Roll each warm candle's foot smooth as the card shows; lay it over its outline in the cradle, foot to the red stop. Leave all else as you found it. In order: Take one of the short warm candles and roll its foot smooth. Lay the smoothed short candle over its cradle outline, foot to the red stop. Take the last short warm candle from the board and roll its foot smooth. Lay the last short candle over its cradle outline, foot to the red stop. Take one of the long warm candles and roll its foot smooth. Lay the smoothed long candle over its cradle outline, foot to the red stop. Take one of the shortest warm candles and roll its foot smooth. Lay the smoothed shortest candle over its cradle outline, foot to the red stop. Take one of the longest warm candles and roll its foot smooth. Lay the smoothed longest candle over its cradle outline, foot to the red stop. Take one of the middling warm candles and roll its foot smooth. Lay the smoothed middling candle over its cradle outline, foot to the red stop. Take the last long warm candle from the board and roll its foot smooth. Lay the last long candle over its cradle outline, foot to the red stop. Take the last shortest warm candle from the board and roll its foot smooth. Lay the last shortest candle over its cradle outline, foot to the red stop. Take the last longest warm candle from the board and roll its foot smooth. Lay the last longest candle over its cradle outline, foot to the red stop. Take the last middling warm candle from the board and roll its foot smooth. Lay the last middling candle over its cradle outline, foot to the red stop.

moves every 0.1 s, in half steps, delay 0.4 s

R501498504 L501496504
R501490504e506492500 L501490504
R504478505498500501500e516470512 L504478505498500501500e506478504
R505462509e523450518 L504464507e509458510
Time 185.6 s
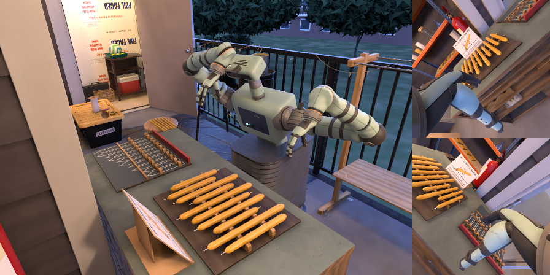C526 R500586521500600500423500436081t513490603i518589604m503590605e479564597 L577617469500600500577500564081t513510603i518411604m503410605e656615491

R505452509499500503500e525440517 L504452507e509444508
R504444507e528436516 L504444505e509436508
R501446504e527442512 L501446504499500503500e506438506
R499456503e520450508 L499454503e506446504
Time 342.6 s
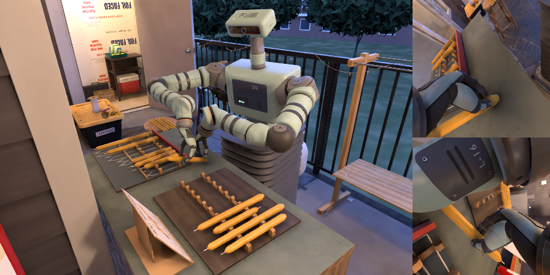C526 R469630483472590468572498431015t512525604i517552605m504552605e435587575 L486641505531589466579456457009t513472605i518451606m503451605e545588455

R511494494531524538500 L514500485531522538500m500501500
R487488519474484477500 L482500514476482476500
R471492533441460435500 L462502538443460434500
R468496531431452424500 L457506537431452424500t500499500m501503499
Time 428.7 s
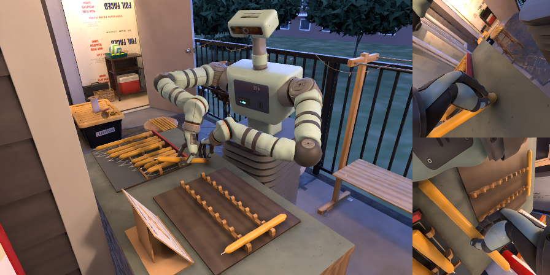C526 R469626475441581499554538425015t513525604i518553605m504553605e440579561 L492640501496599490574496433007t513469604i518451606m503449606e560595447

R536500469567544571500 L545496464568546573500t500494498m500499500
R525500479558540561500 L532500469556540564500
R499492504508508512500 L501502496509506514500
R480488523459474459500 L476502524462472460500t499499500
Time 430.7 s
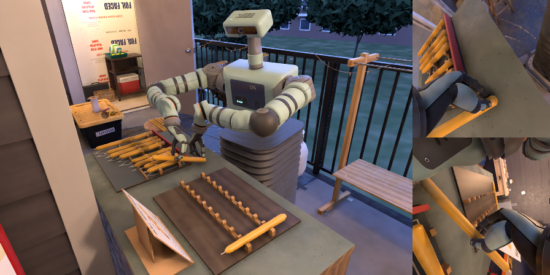C526 R464626479468589469572501430015t514525604i518553605m504553605e437585569 L487641506527590467578459453008t512472605i518451606m503453605e550587451

R481494525459472457500 L474496531461472456500t500499500
R475496527464476461500 L473490534465476463500m500504499
L494486519487492485500t500499500
R511500494 L513488500m500501500
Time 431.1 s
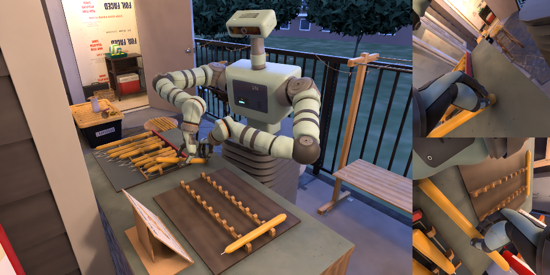C526 R470626474435576509546548426015t513525604i518553605m504553605e447572551 L493640500488599499570507429006t513468604i518451606m503448606e571602445

L515492493503500501500t500502500
Lm500499500
R497496505 L497498505t500502500
hold
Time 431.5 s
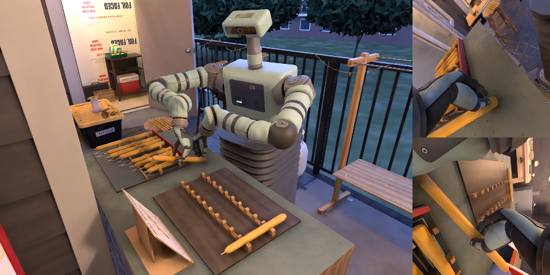C526 R466627478450586489561527425015t514525604i518553605m504553605e440579561 L489639505507598482577483438004t513468604i518451606m503452605e559592447

hold
R501496502 L501498502
R501496502 L501498502
hold
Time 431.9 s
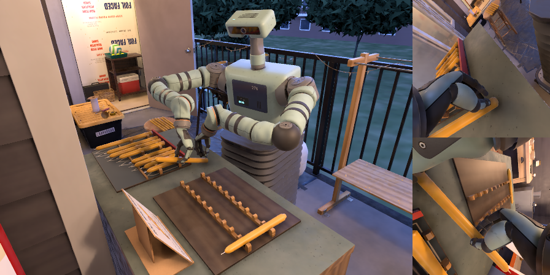C526 R467627476449585490561527426015t514525604i518553605m504553605e440579561 L491639504506598483577484438006t513470604i518451606m503451605e559592447

hold
R504498501509506508500 L509496495509510510500
R505498496519514519500 L517496488519520519500
R510498492523516524500 L520500483524520524500e574556489
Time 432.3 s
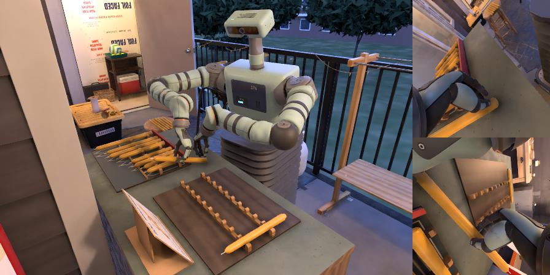C526 R467626477449585490561527425015t514525604i518553605m504553605e440579561 L490639504506598483577484438007t512470604i518451606m503451605e558592447

R510498492525516526500 L515506482525518526500
R508500493525516526500 L510512484525518526500
R505498496519512519500 L503512489519512519500
R496492508486492488500 L490506503486490488500
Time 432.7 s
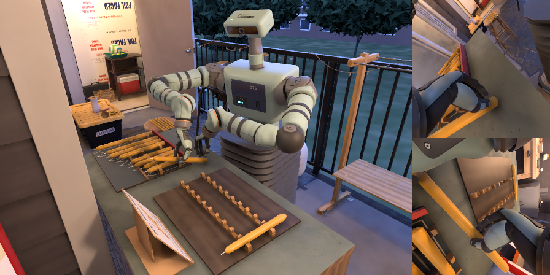C526 R467627476439579504551542425015t514525604i518553605m504553605e444574554 L492639503494600495570501429007t512470604i518451606m503451605e569599445

R487488519449468453500 L478502518449466453500m500502500
R476492529430454434500 L466504530430454434500
R474496530429454430500 L466508530430454432500m500504499
R489496512474486477500 L490502509474484477500t499497500m500502499
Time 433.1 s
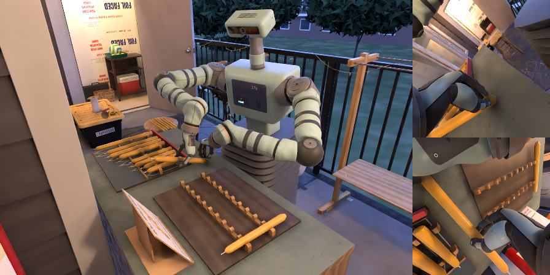C526 R468626475432571517540556427015t514526604i518553606m504553605e448571549 L493641500483598507564517425008t513470604i518451606m503449606e574604445

R511496490533524538500 L518492486535524537500
R534498470565542565500 L539492466566544567500t499493499m500499500
R534500468568544568500 L541500459569544570500e680632471
R512494492531522532500 L515502481532520534500t499495499
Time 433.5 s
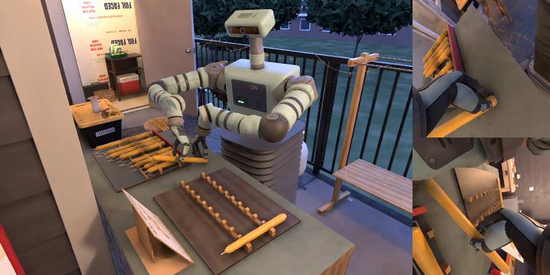C526 R464627479470589466573498431015t514525604i518553606m504552605e435587574 L488642505529589465576457452011t513475605i518451606m503452605e546584453

R489488518474486477500 L485502513474484479500t499497499
R471492535439460442500 L464504537440462439500m500505499
R469496535428452429500 L460506538428452429500
R484496516452470457500e469568598 L480504517452468457500m500504499
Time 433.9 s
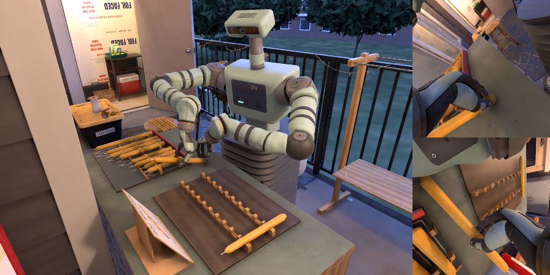C526 R469626474432572514542553426015t514526604i518553606m504553605e449571548 L494641499483598505565515426008t513469605i518451606m503447606e576605445

R508496493511510515500 L511496488511508515500t499493498m500501500
R529498474558536557500 L534492470556538557500
R536500467570544568500 L542496461569546570500t499493498
R520498483551534553500 L527502472551532553500
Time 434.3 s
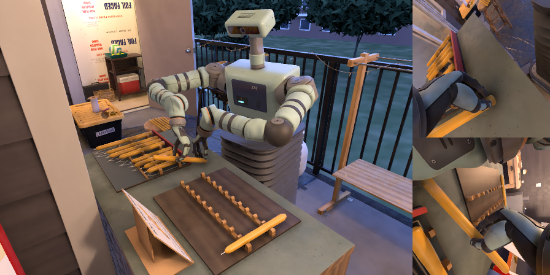C526 R464626479468589468572501430015t514525604i518553606m504552605e435587575 L488642505527591467576459450009t513473605i518451606m503451605e545583454

R497492509498500501500t501519493i499487495 L494502502498498501500
R480490528451470453500 L471502528451470453500m501505498
R468494538430456432500 L460506538432456432500
R473498528436458439500 L469508527436456439500t500496499m500505498
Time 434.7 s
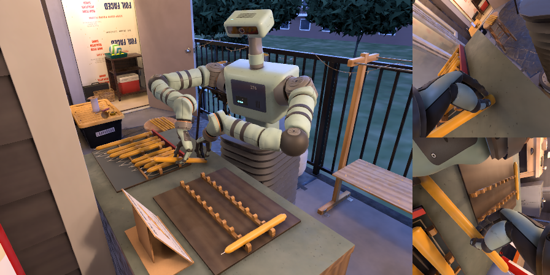C526 R469627474432572514542554427015t514525604i518553606m504553605e449570547 L494641499483598505565515426007t513469604i518451606m503448606e576604445

R497498503488492489500 L498500501486490490500m500503499e473490515
R521498481544530545500 L526492477544530545500t500493498m500499500
R536498467568544566500 L542494461568544568500t500493498
R529498474565544565500 L536500463566542567500t500494498
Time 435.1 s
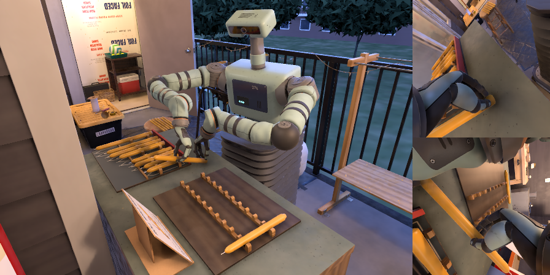C526 R465626478464589472570506429015t513525604i518553605m504552605e435587575 L489642504522593470577464447009t512473605i518451606m504452605e545582454

R506494500520514523500 L508502491520514523500
R486490521465478469500 L481502521465478469500t499497500
R469492535435458437500 L462504540435458437500m499505499
R469496533428452429500 L461506534428452429500t499497500m499505500
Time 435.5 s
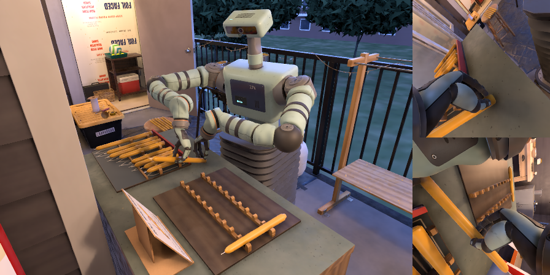C526 R468627475437578507549545425015t513525604i518552605m504552605e449570548 L492641501491600498569505428006t513469604i518451606m504448606e575604445

R487498513464478467500 L487502511464476467500m500504500
R513502489525518526500 L520492489525518526500m500501500
R530498476545528542500 L536486480545530542500m500499500
R524494482525514526500 L527484485524514524500t500495498
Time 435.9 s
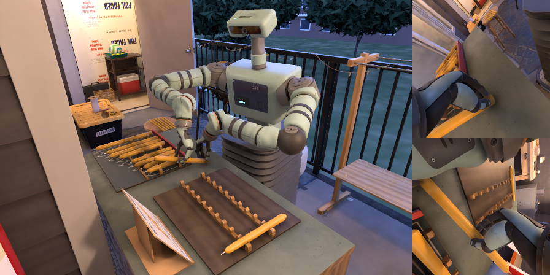C526 R466626478460588477568512428015t513525604i518553605m504552605e435586573 L489641504518595473576470443009t512472605i518451606m503451605e546584453

L504488507508504506500
Lt500501500
Lt500504501
hold
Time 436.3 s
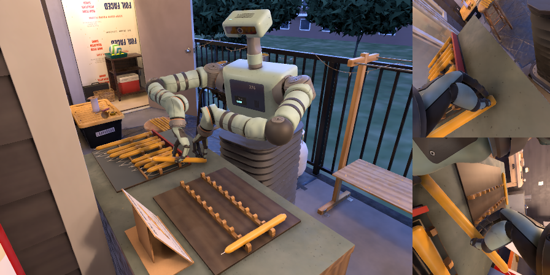C526 R468627475449585490561528426015t513525604i518552605m504552605e440578561 L493640501506598483575484436003t512467604i518451606m503451606e559591447

hold
hold
hold
R504498501 L503496501
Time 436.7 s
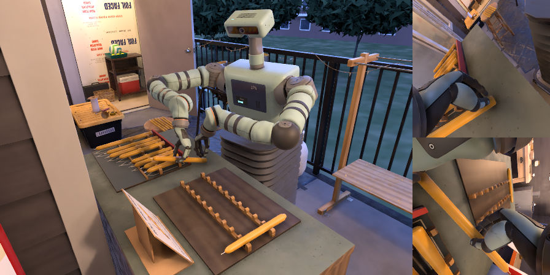C526 R466627478449585489561527425015t513525604i518552605m504552605e440578562 L490639504507598483574484435004t512468604i518451606m503451606e559591447

R506498498 L504496501
R508496498 L508498498
hold
hold
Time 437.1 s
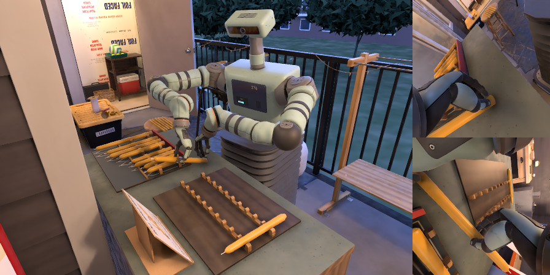C526 R467627476449585489561527426015t513525604i518552605m504552605e440578561 L491639503506598484574484435006t512470604i518451606m503451606e560591446

hold
hold
R501496502 L507488496t501504500i500497500m500496500
R501494502499502498500 L517480486t501510500i500491500m500491500
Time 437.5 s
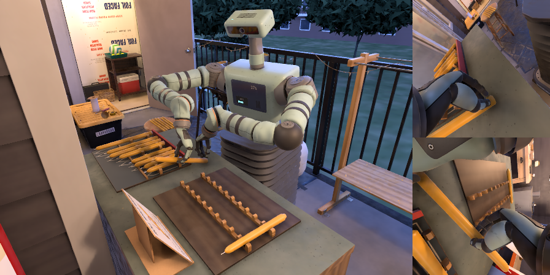C526 R468627476449585489561527425015t513525604i518552605m504552605e440578560 L492639503506598484574484435006t512470604i518451606m503451606e561591446

R499494503500502494500 L528476470499502498500t500510500i500490500m500490500
R496494506501500485500 L535474451
R490492509500502473500 L534480436497504497500t500504500
R483492512499504465500 L531490427496504495500
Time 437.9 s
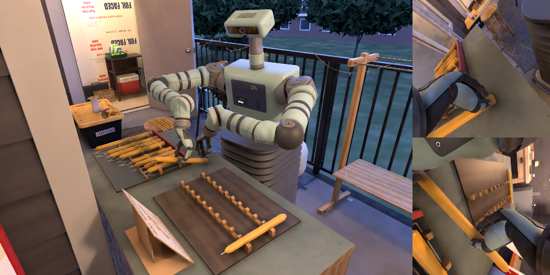C526 R468626476450586489561527425015t513525604i518552605m504552605e440577561 L494637501506598483574484435013t513473604i518448606m503448605e563590445

R479492513499504458500 L529494421496504493500
R478492516500504456500 L528494419496506493500
R473494521500504460500 L528496419496506495500
R468494525499504465500 L529496421496506495500
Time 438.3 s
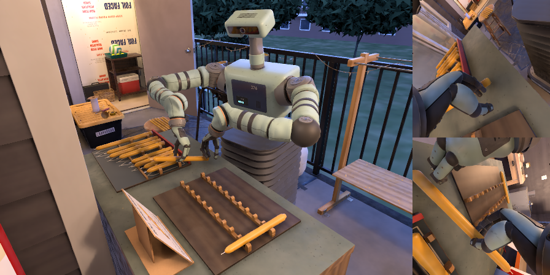C526 R465626478470595490564512424015t513525604i518552605m504552605e438580566 L502634485508598481572481433027t513481604i518441606m503441605e575585440

R448496542501504472500 L529496421496504493500
R429500559500502481500 L528496419496504493500
R414502572500500487500 L528494419496506493500
R406502579501500491500 L528494419494506494500
